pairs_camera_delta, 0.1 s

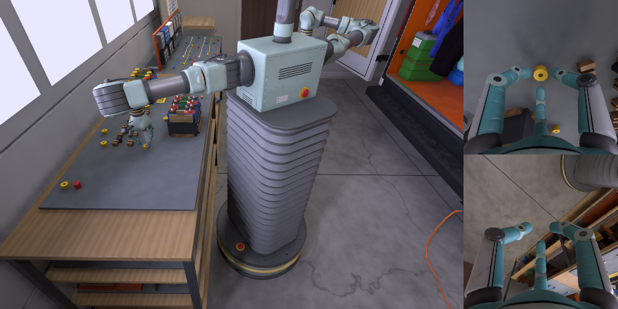R 388 -508 1397, -1 77 64, -98 11 -15, 34, tips 0 -25 146, 22 12 147, -22 12 147. L -393 -56 1131, -1 77 64, -99 7 -10, 36, tips 0 26 147, 22 -13 146, -22 -13 146. Base. Camera 729, 1 -77 -64

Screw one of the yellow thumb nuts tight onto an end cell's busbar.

R: position x=+0 y=+0 z=+0 grip=+1 thumb thumb_x=+0 thumb_y=+0 thumb_z=+0 index index_x=+0 index_y=+1 index_z=+0 middle middle_x=-1 middle_y=+0 middle_z=+0 | L: position x=+0 y=+11 z=+9 grip=-1 thumb thumb_x=+0 thumb_y=+0 thumb_z=+0 index index_x=+0 index_y=-1 index_z=+0 middle middle_x=+0 middle_y=+0 middle_z=+0 | base forward=+0 left=+0 turn_left=+0.0
